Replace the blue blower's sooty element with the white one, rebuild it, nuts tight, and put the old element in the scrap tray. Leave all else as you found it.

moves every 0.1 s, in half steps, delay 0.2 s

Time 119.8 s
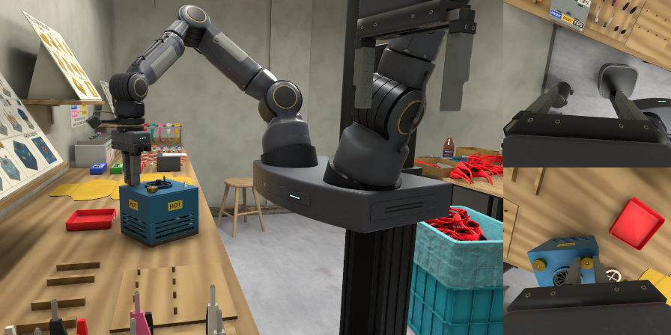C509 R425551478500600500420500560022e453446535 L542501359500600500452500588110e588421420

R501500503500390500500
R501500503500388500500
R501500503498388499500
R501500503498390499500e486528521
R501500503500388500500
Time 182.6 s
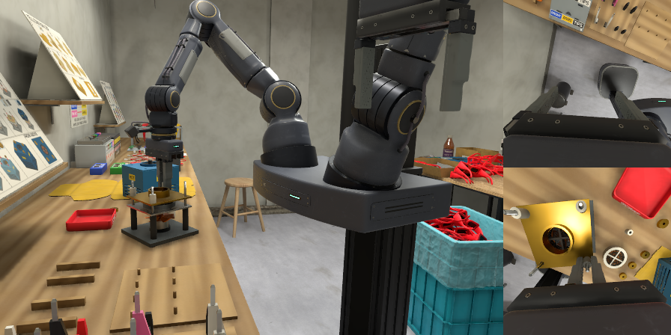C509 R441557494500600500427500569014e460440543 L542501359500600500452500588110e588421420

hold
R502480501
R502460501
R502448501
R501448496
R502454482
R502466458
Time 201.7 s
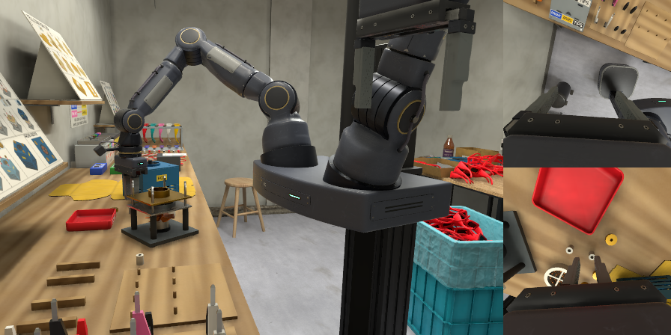C509 R411571518500600500427500568027e450457555 L542501359500600500452500588110e588421420

R546414442500502500540
R547414441500500500540
R547420441
R552434434
R557450425
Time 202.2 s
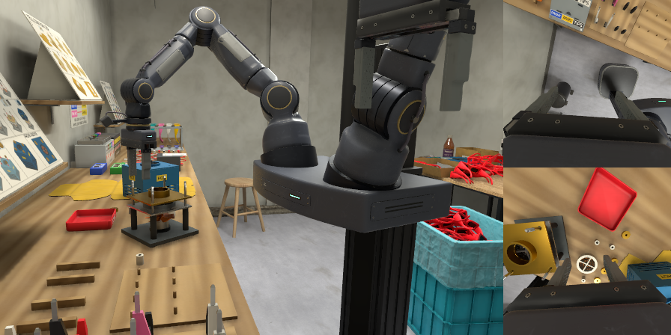C509 R422550503499600500427499569067e460443551 L542501359500600500452500588110e588421420

R564478419
R561500420
R554518434
R540522449e478514467
R525518471
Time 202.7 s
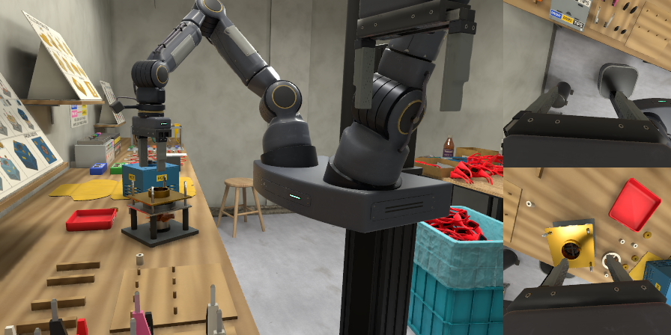C509 R436543484499600500427499568072e463437542 L542501359500600500452500588110e588421419

R514510484
R506502496
R503500499
R502500501
hold
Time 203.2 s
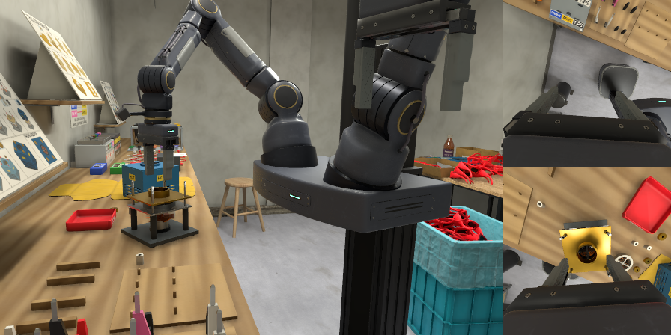C509 R441546478499600500427500568072e460439537 L542501359500600500452500588110e588421420

hold
R501518503
R501536503501500498500
R501544503
R501538503
R502530501
R502520501
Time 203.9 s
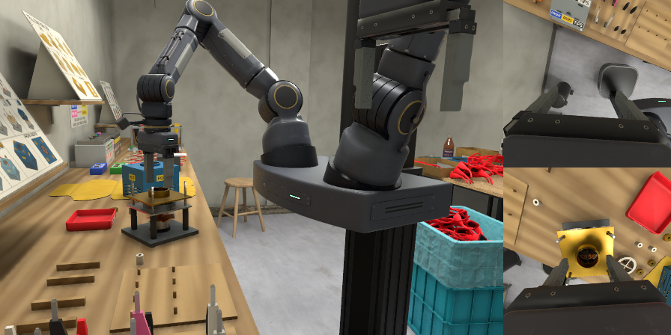C509 R441552478500600500427500569072e457442535 L542501359500600500452500588110e588421420

R502508501
hold
hold
R501500503500500500467
hold
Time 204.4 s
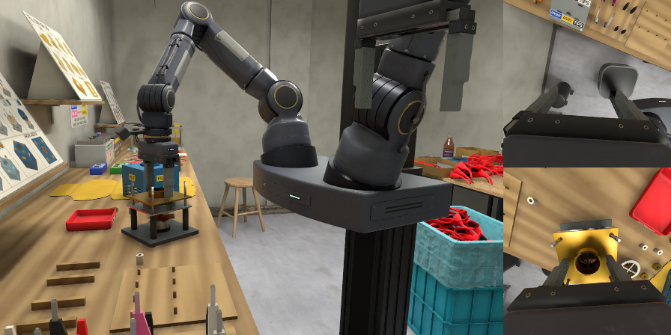C509 R441557478500600500427500568072e455444533 L542501359500600500452500588110e588421420

hold
hold
hold
hold
hold
hold
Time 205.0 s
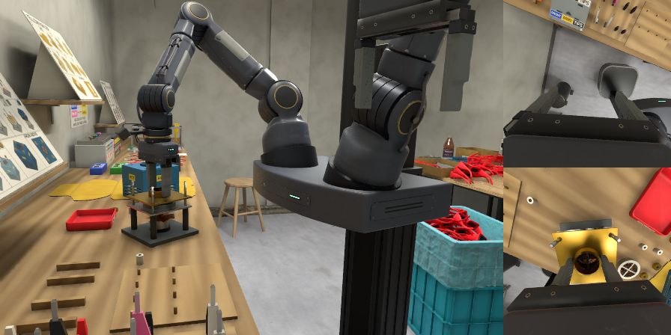C509 R441557478500600500427500568051e455444533 L542501359500600500452500588110e588421420

R502480501
R502460501
R501448503
R500446500
R491448490500506500500
R480456480500512500500
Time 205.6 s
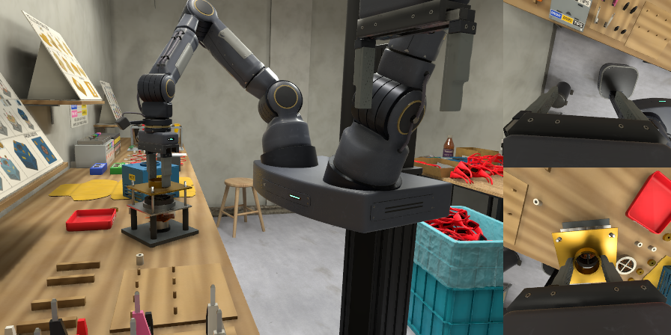C509 R441550478500600500427500568051e458441535 L542501359500600500452500588110e588421420

R459474460500520500500
R443490441500528500500e466530458
R430500428500536500500e458542444
R429500425499538502500e463542438
R431498426499538502500
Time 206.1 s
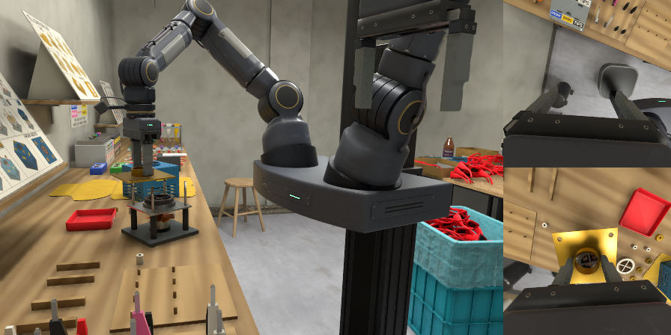C509 R432543468501600500440500580051e457442531 L542501359500600500452500588110e588421420

R431498426499538502500
R437508434499536502500
R445520442499534502500
R456546456497524501500
R470570470497512501500
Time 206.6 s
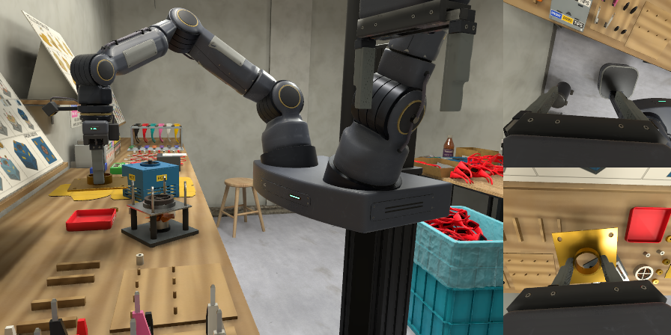C509 R414544449500600500469500595051e449453514 L542501359500600500452500588110e588421420

R486592486
R497598497e478558479
R501592503e479556486
R501576503e485548488
R501558503e490538488
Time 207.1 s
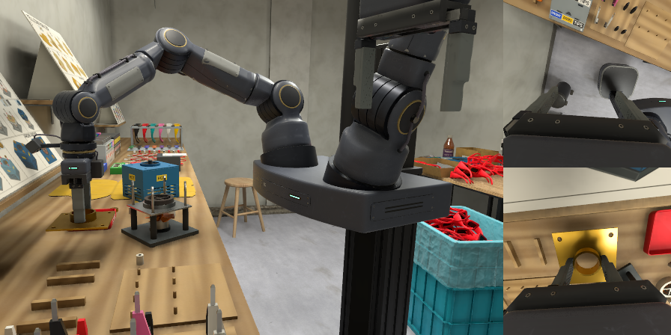C509 R409562443500600500477500597051e444467504 L542501359500600500452500588110e588421420

R501540503e492528493
R501532503
R501532503500500500500
R501524503
R501516503
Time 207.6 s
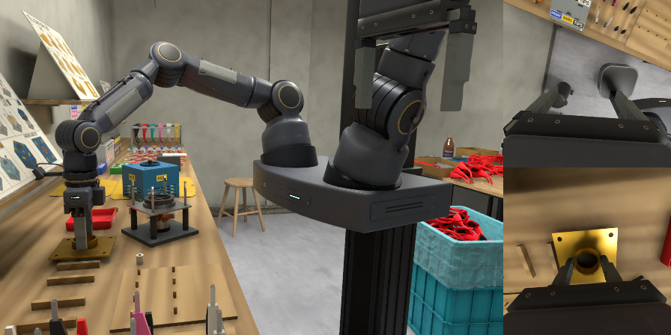C509 R409578443500600499477501597051e441476502 L542501359500600500452500588110e588421420

hold
hold
R500498500
hold
hold
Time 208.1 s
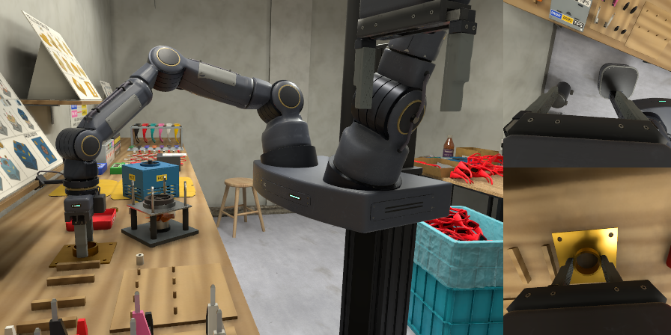C509 R409582444500600500477500597051e441479501 L542501359500600500452500588110e588421420

R501500503500500500521
hold
hold
hold
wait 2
R502494501
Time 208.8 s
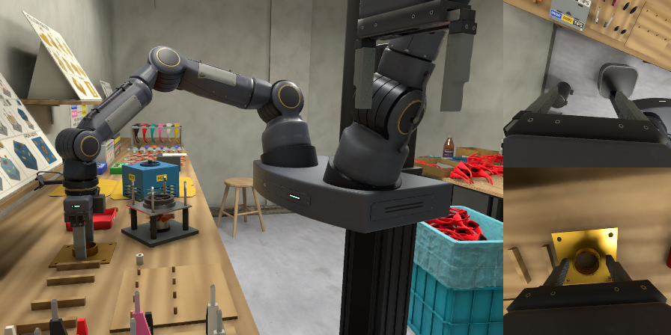C509 R409582444500600500477500597072e441479501 L542501359500600500452500588110e588421420

R502478501
R503462503
R507450509500496500500
R515442516500492500500
R528432529500486500500
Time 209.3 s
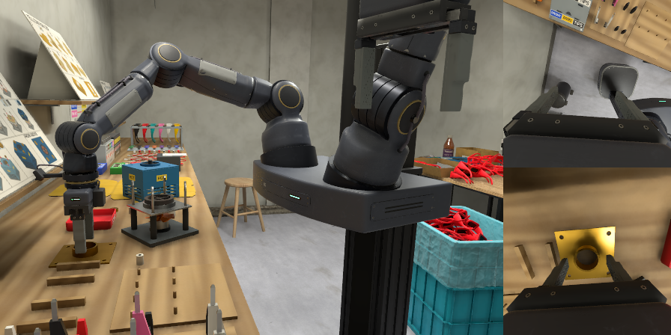C509 R409577444500600500477500597072e442477501 L542501359500600500452500588110e588421420

R538424541500482500516
R544418548500478500500
R546418549500476500500e524432562
R546414549500476500500
R547420551501476498500
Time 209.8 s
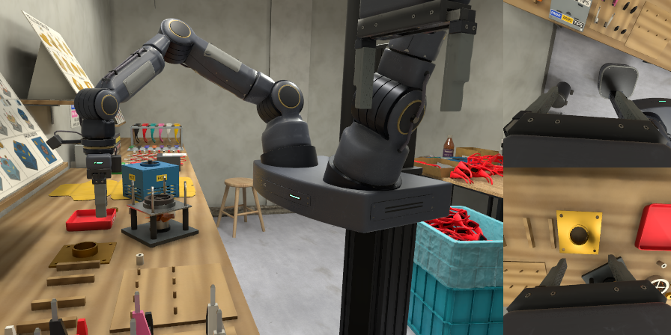C509 R417559452500600500463500593086e446460511 L542501359500600500452500588110e588421420

R552430555501474498500
R558450562501472498500
R563478566500468500500
R563504567500468500500
R554518556500472500500
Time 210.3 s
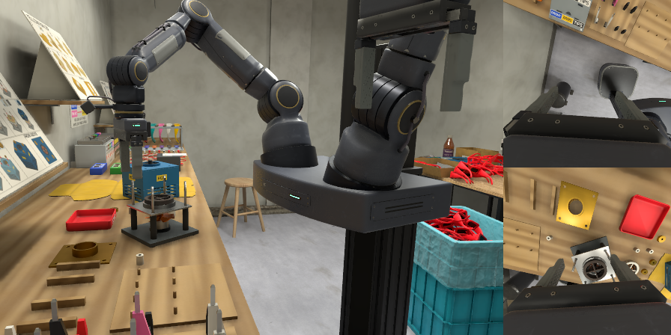C509 R430542466500600500442500582088e455444527 L542501359500600500452500588110e588421420

R540522542501480498500
R525516526501488498500
R514510516500494500500
hold
hold
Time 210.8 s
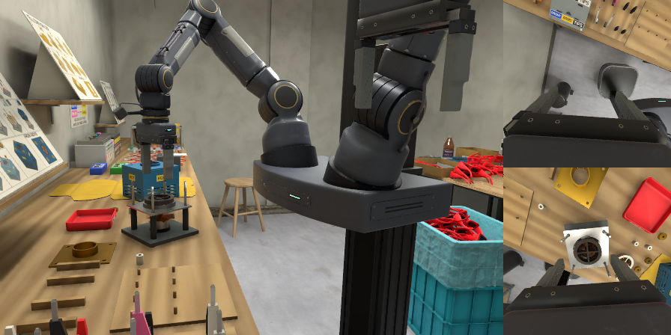C509 R441546477500600500428500569088e460439536 L542501359500600500452500588110e588421420

R501498503500500500500
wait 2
R502500501
R502502501
R502520501e484514496
R501538503
R501546503
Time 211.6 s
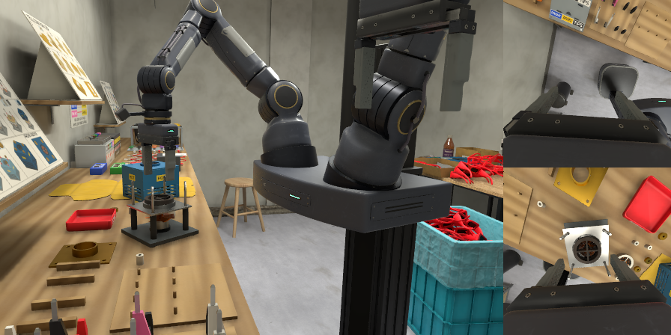C509 R441547478500600500427500569088e460439536 L542501359500600500452500588110e588421420

R501542503
R502538501
R501536503
R501528503
R501518503
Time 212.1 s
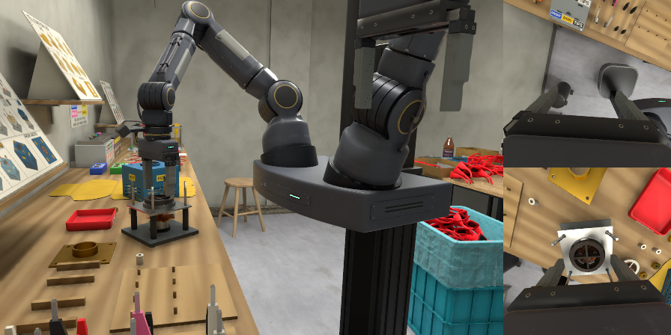C509 R441557478500600500427500569088e455444533 L542501359500600500452500588110e588421420

hold
hold
hold
R502500501500500500471
hold
hold
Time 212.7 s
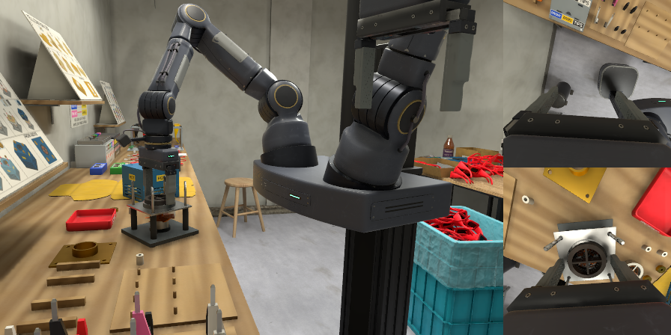C509 R441561478500600500427500569088e453446532 L542501359500600500452500588110e588421420

hold
hold
hold
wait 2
R501478503
R501458503
